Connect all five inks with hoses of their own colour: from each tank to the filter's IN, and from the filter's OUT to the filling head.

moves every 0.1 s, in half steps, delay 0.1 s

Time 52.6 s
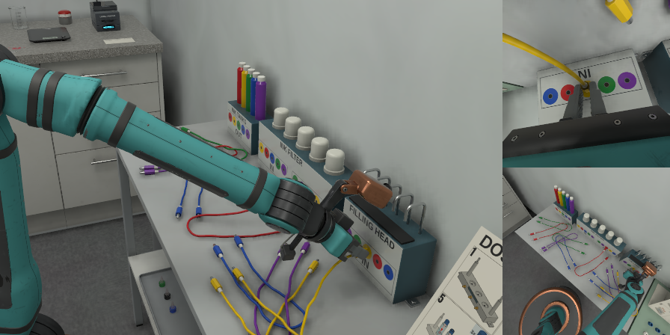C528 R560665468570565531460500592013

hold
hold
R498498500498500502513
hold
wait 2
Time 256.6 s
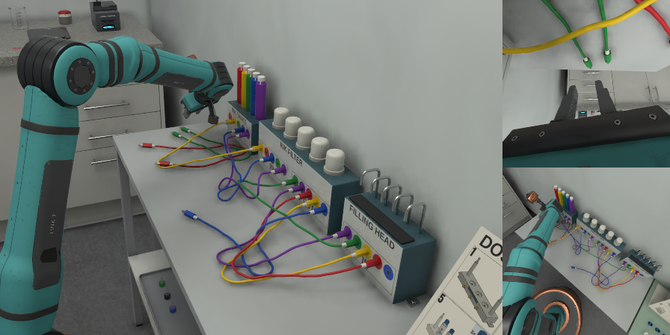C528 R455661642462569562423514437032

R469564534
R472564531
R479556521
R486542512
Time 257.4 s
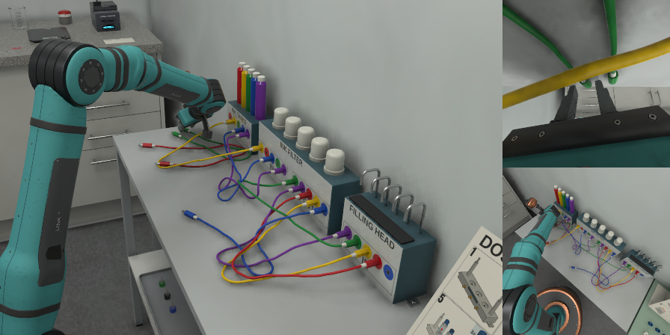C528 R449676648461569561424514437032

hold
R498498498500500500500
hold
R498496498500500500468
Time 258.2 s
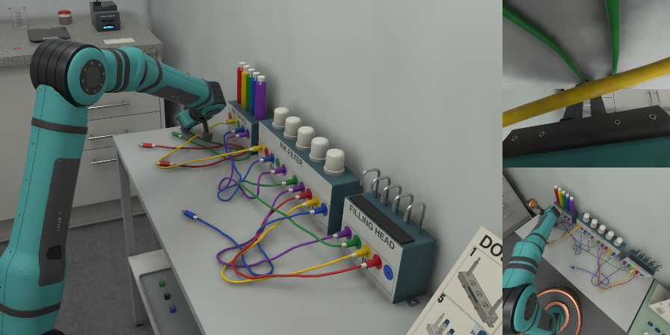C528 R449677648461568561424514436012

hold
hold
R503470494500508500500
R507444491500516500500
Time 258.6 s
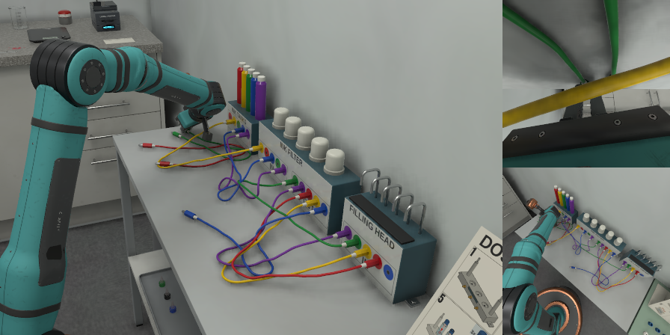C528 R449677648461568561424514436013

R512420483500530502500
R517412476500540502500
R520418472498548502500
R522424471498552502500
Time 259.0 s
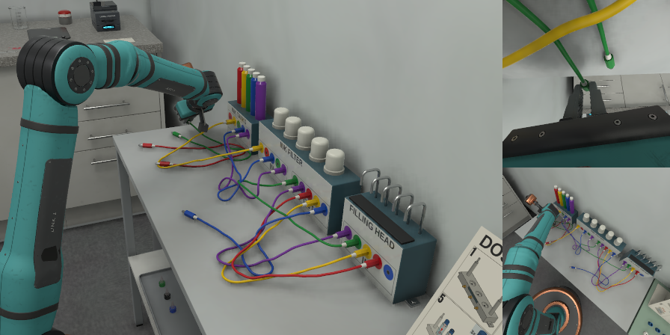C528 R451667646470568566415512448013

R522428471500554502500
R524432471499554504500
R524434471499554504500
R524440471499554504500
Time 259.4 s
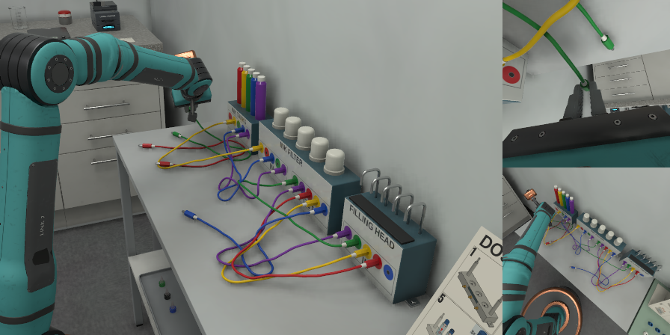C528 R455656642488569572404510474013

R522452471500554502500
R522462471502554502500
R522476469502554502500
R522484469502554502500
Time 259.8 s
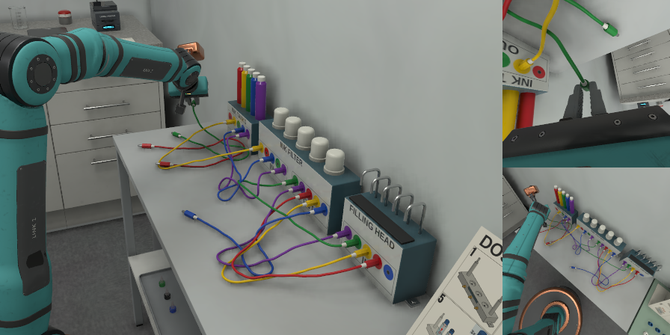C528 R458650638507569572400508502013

R522492469502554502500
R522496471502554502500
R524496471501554504500
R522498471501554504500
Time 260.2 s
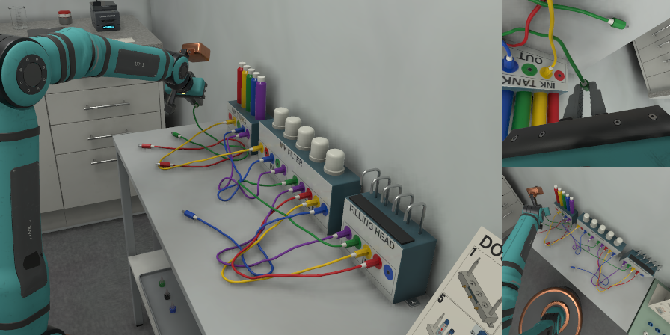C528 R462649633526569568405506530013

R524502471501556504500
R524506469502556502500
R524510469502556502500
R524512471502554500500
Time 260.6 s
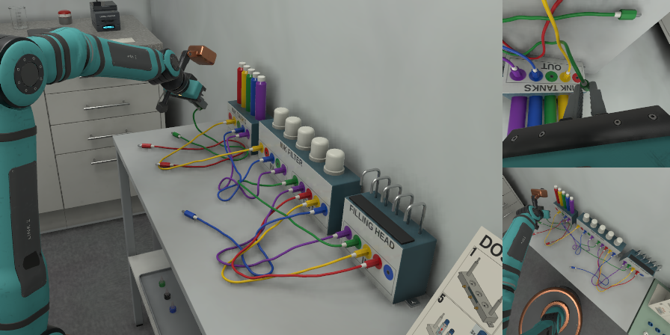C528 R466650629543569558417504556013

R524512471504554501500
R524512471504554501500
R526514471504556502500
R530516474504554502500
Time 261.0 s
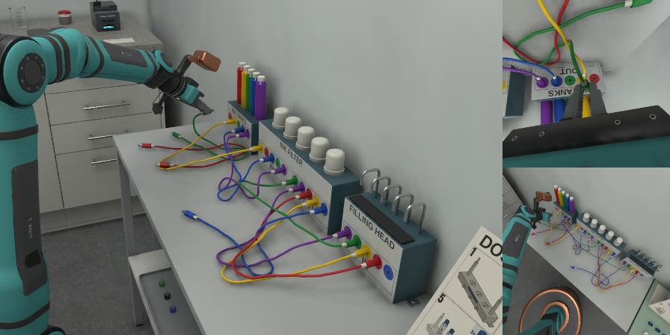C528 R469652625557569545436502577013

R544524484502546502500
R557532495502538500500
R560532506500526500500
R553528511
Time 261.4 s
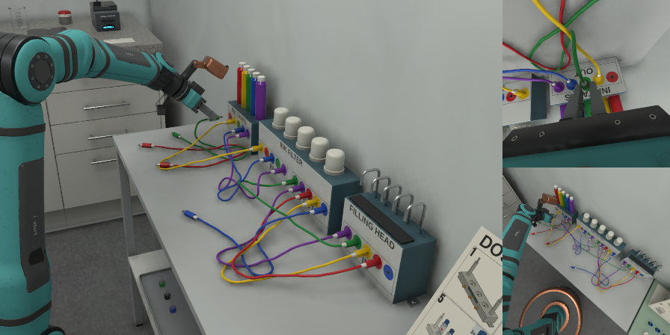C528 R476656623565569531457500590013

R535518509
hold
hold
hold
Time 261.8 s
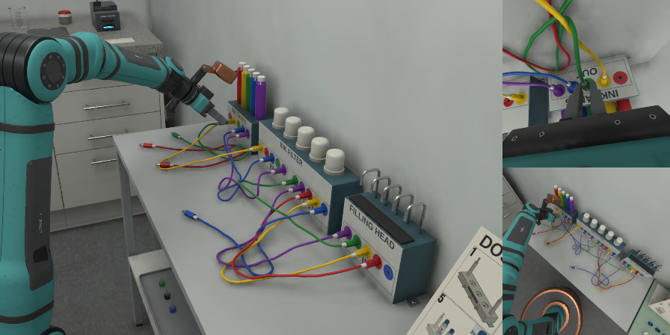C528 R482660624567569528461500592013

R500496498
hold
R500498498502500500500
R506510501504500501500
R512522504508500503500
R517526506512500504500
R521520507513500506500
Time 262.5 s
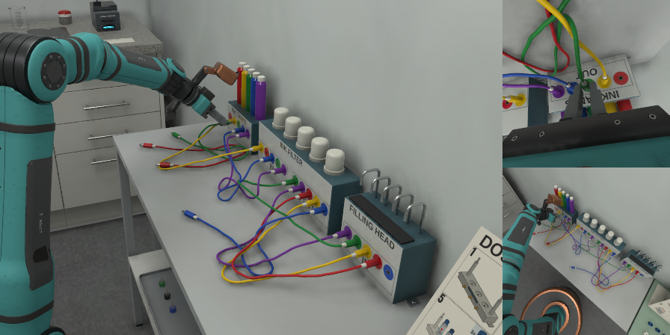C528 R483661625566569529461499592013

R521508507515500506500
R521502507513500506500
R521498507
R523498507506500503500
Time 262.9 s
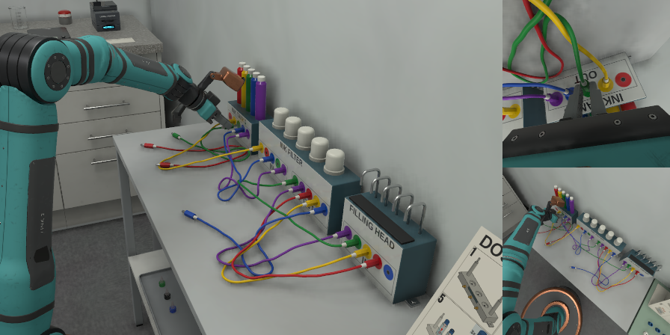C528 R486664626564569534461491592013

R525498507502500498500
R525498509499500496500
R523500509495500491500
R521500509491500491500
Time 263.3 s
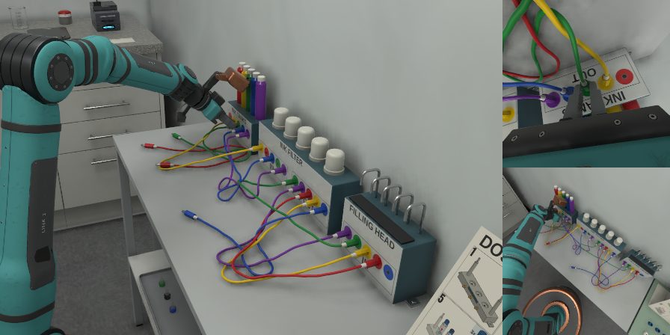C528 R489664628563569535461489592013

R521500509491500489500
R517500508491500491500
R515500506491500491500
R517500506493500491500
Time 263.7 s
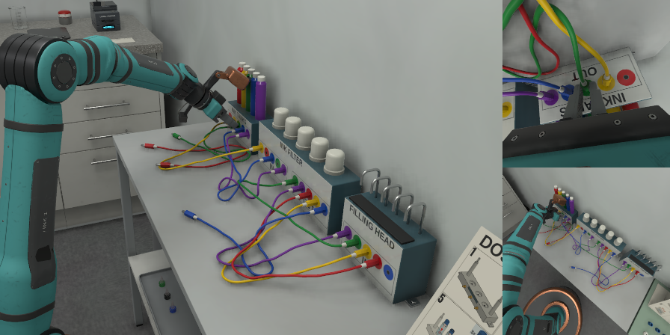C528 R490664628566569531461495592013

R517500506495500491500
hold
hold
hold
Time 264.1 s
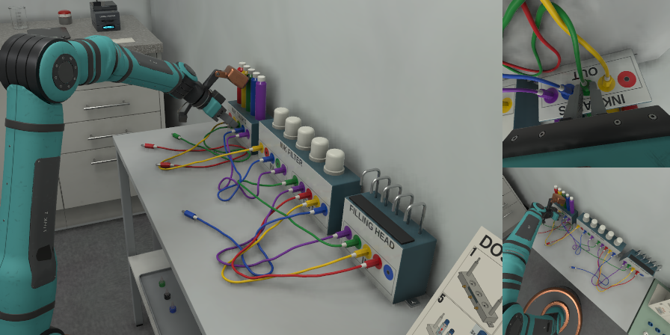C528 R490664628567569529461499592013

R508498501501500496500
R498498498500500500500
R496496498
hold
hold
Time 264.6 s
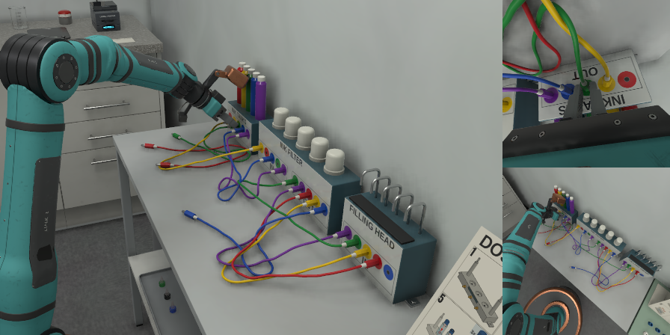C528 R490664628567569528461500592013

hold
hold
R501496496500500500513
hold
hold
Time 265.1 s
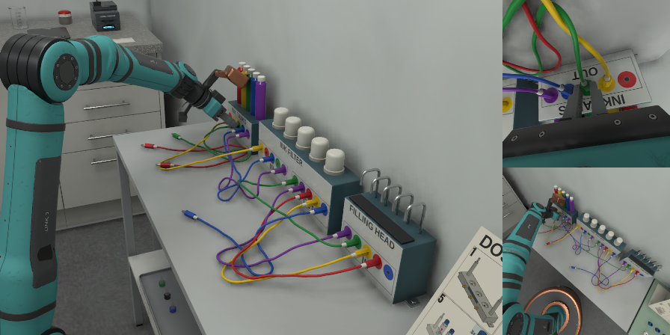C528 R490664628567569528461500592025

R498498498
R493484495
R483460492500498500500
R474438483500488500500
R465430475500474498500
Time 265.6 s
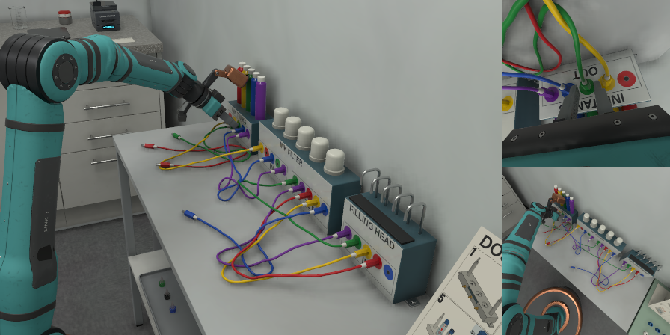C528 R489663628566569528461500592026

R464442469500462500503
R466462467500454500500
R470480468500450500500
R474488468502448500500
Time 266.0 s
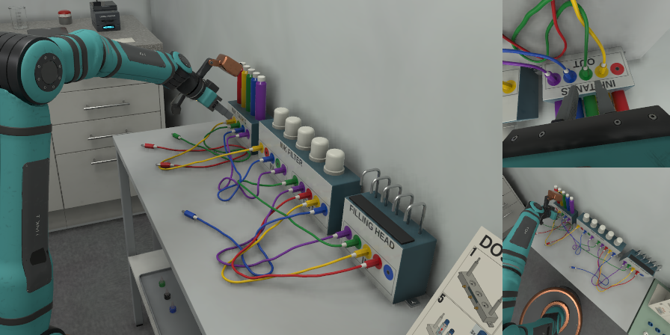C528 R484654624561569538446500584029

R474492470502446500500
R476494469500446500500
R476494471500448500500
R476496469500448500500
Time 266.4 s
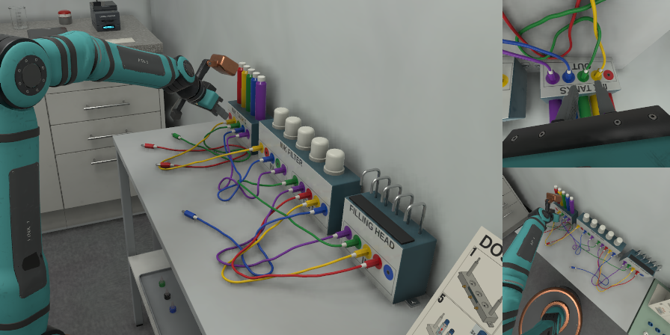C528 R480653620548569554425500566029

R476494471500448500500
R478494471500448500500
R475494473500448500500
R475494473502448500500
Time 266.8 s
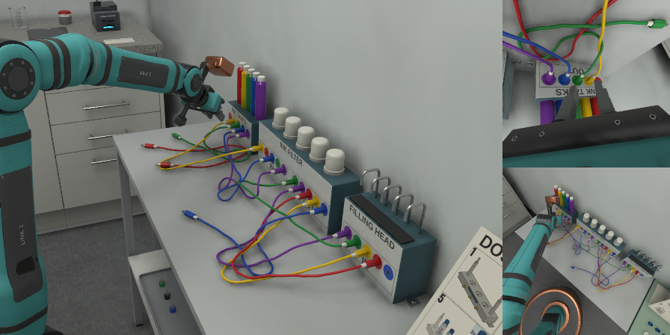C528 R477653615532570564410501544029

R473494472502448500500
R474494470502446500500
R473494472502446500500
R474494470500446500500
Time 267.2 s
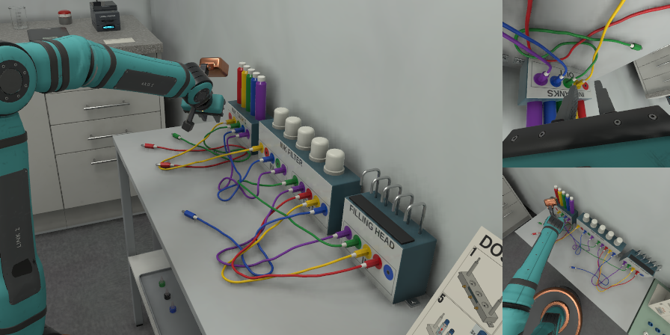C528 R473653611513570570402500518029

R476496471500446500500
R476496471500446500500
R476498471500446502500
R474498470500446502500
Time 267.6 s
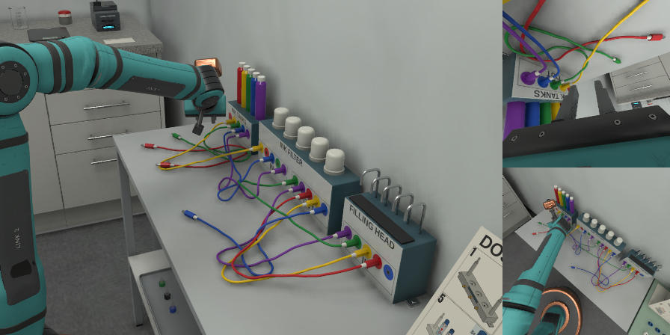C528 R470652607493570571401501489029

R474498470500448502500
R474496468500448500500
R474496468500448500500
R476496469500446500500
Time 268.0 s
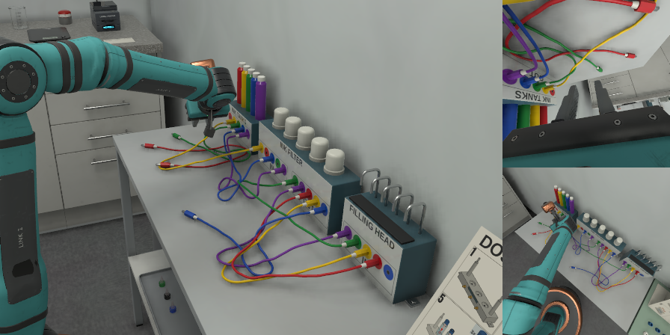C528 R466653603473570566407500462029

R476500471498446500500
R476502471498446500500
R474504470498446500500
R474508468500448502500
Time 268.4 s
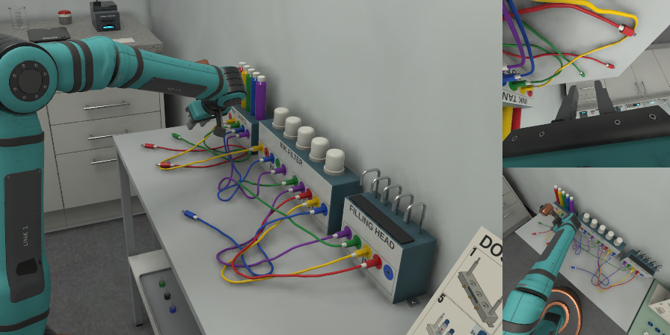C528 R462653598456570556422501438029

R476512469500448502500
R476516469500448500500
R476518469498446500500
R476520471498446500500
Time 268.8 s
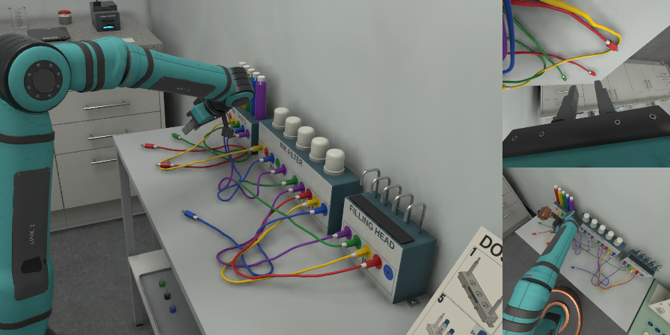C528 R458654594442570542442501418029

R474520470498446500500
R476520471500448500500
R476520471500450500500
R477516473500454500500
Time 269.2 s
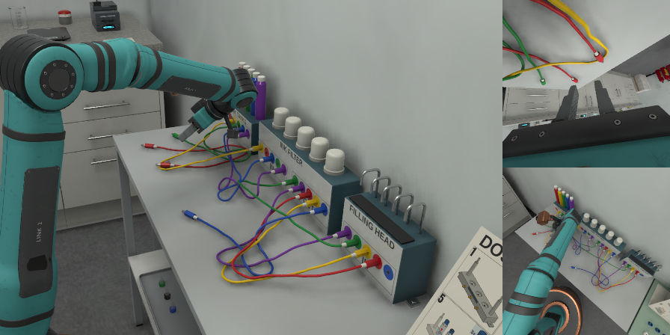C528 R455658590433571523467500405029

R481514475498460500500
R484510480498468500500
R488506486500476500500
hold
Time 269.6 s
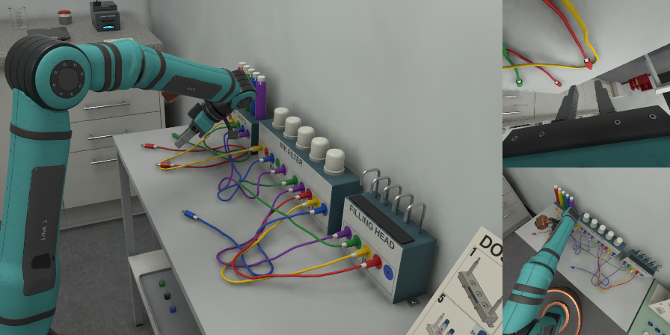C528 R452661586430571508489500401029

hold
R499498496
hold
hold
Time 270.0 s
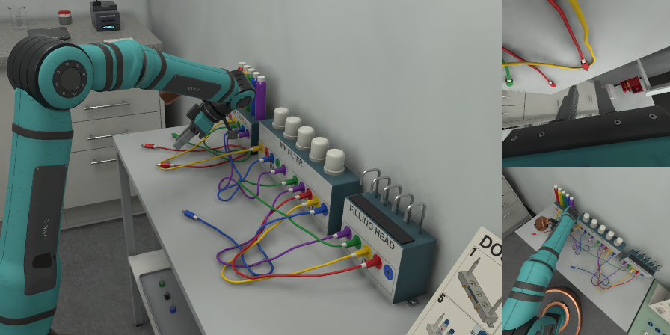C528 R451661585429571503496501400029

R496512498500498502493
R492530497500496502500
R488556498499494504500
R486574498499494506500
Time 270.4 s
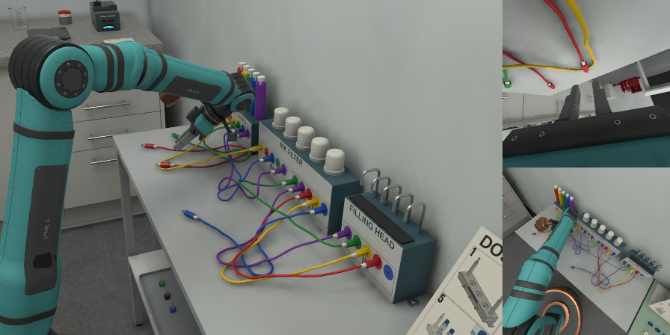C528 R450664585429570503497500400022

R488572498
R490560497
R494542497
R494528497
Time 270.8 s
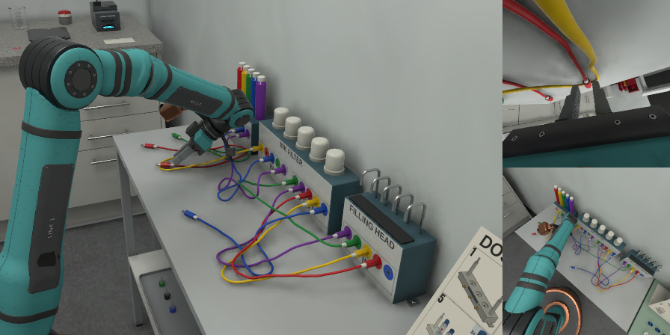C528 R449675585427568501499500400022

R488516498
R482506498
R470504498
R464504499
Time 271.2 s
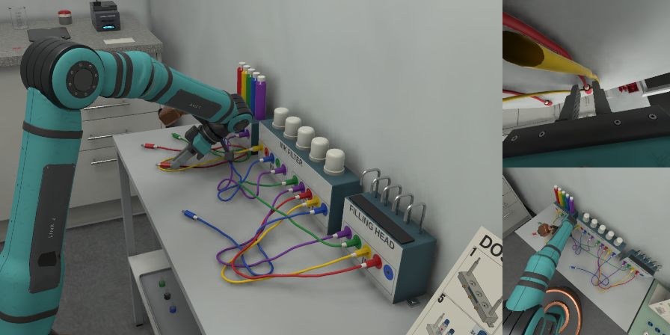C528 R448677585427569500499500400022

R462504499
R466504500
R472504498
R480504497502500502478
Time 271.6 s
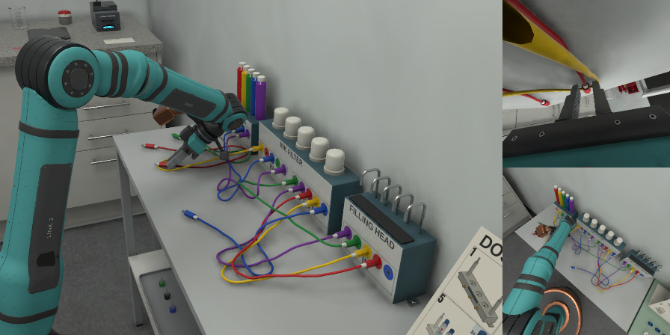C528 R444677585428569500500500400022

hold
hold
hold
R488506498500502502500
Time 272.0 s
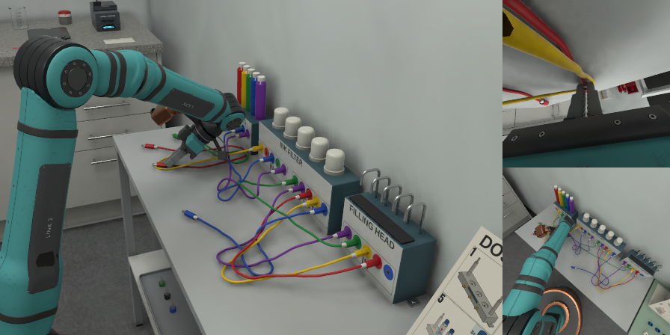C528 R443677585428569500500500400005

hold
hold
hold
R488506498502500502517
hold
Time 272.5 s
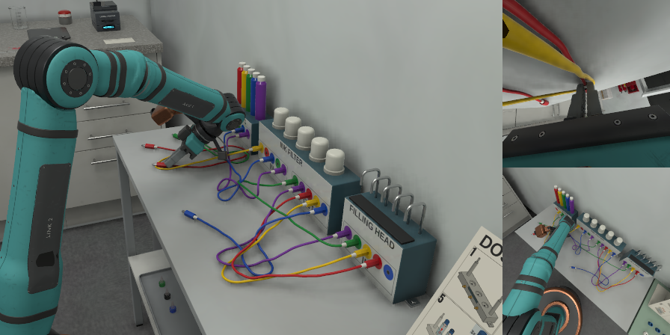C528 R443677585428569500500500400005

hold
R490504497
R492500497
R506482497
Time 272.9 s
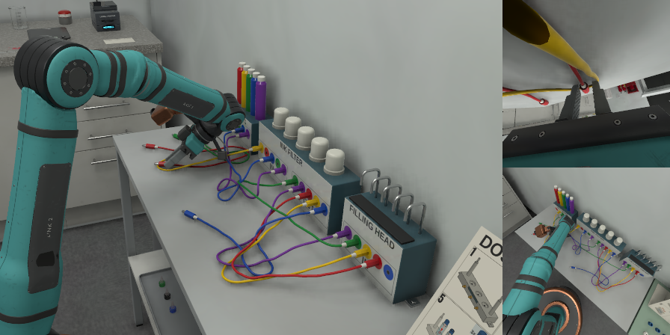C528 R443677585427569500500500400022

R521460497
R535434496
R543418497500502500500
R537420497
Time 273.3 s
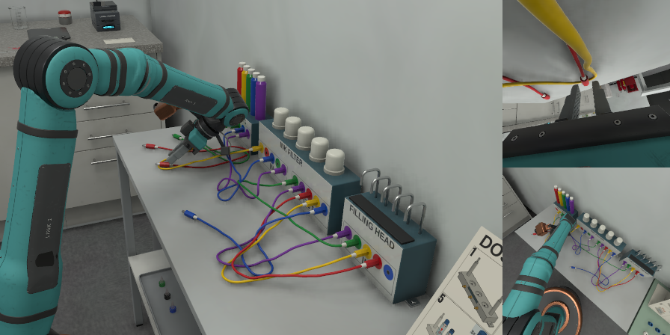C528 R446672585427568500500500400022

R527434497
R514456498
hold
R502488498
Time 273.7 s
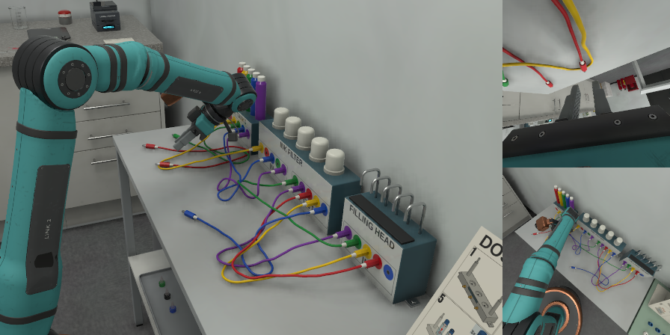C528 R451662585427569501499500400022

hold
hold
hold
R488510498500500500496
R476526499500502500500
